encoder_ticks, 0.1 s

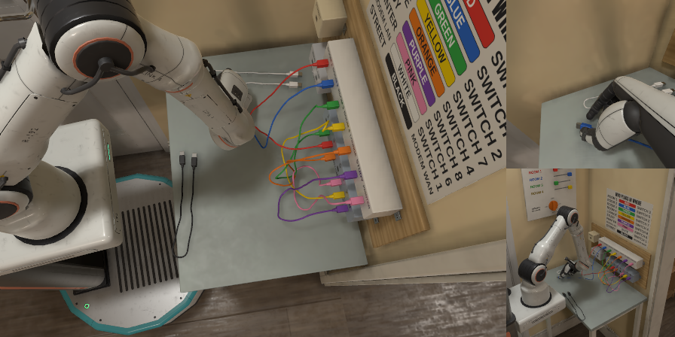R joints -10 46 119 -75 -57 90, 439 290 25, -47 43 -77, 69 72 -3, 8, tips 22 45 176, 22 88 178, 9 62 105, -14 57 94, -30 55 85. Torso joints 556. Camera 451 -270 920, 7 32 -95, 97 -24 -1
1937,2570,3404,1200,1395,3069,8,22,45,176,22,88,178,9,62,105,-14,57,94,-30,55,85,556

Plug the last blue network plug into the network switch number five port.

1933,2569,3398,1198,1397,3078,8,21,46,176,21,88,179,9,62,104,-14,57,94,-30,55,84,556
